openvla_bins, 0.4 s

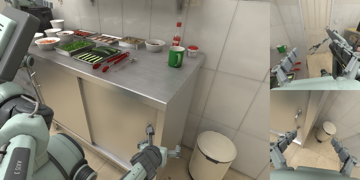R 111 226 656, 36 8 93, 93 8 -37, 116. L -394 -340 626, 75 42 -51, -64 27 -72, 116. Camera 1273, 1 -83 -55

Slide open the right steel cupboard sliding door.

113 140 127 151 141 149 255 128 128 128 128 128 128 255
